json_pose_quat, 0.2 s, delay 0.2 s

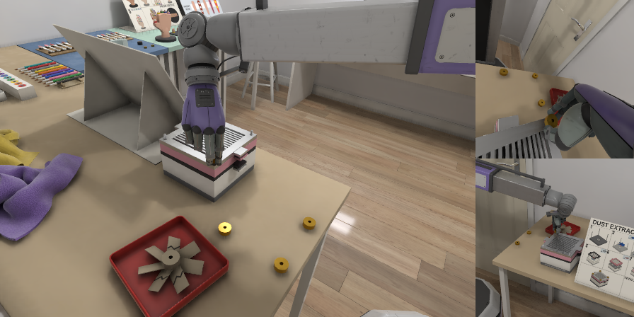R 668 126 880, 0 0 -100, -64 77 0, 17, tips 15 29 122, 24 61 123, 6 61 123, -8 28 64, -17 31 57. Base. Camera 391 517 1216, 40 -71 -58, -85 -52 5
{"arm": {"position": [0.668, 0.126, 0.880], "rotation": [0.001, 0.340, -0.940, 0.000], "gripper": 0.017, "thumb": [0.015, 0.029, 0.122], "index": [0.024, 0.061, 0.123], "middle": [0.006, 0.061, 0.123], "ring": [-0.008, 0.028, 0.064], "little": [-0.017, 0.031, 0.057]}, "base": [0.000, 0.000, 0.000]}

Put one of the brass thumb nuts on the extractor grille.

{"arm": {"position": [0.668, 0.127, 0.879], "rotation": [0.001, 0.158, -0.987, 0.000], "gripper": 0.002, "thumb": [0.017, 0.051, 0.114], "index": [0.022, 0.051, 0.120], "middle": [0.006, 0.052, 0.119], "little": [-0.017, 0.031, 0.058]}}
